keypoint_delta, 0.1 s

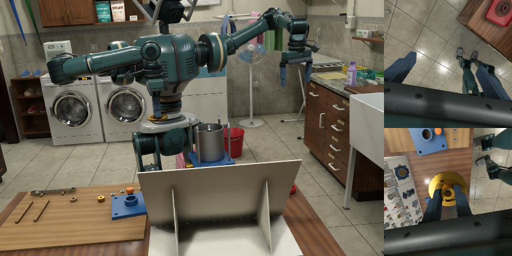R -139 326 1124, 0 100 0, -22 0 98, 23. L 396 295 1357, 0 100 0, -91 0 -41, 110. Base. Camera 1463, -2 33 95, 100 6 0

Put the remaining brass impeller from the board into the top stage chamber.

R552492496496500522506500477 L500500500500500500500501501 B500500500
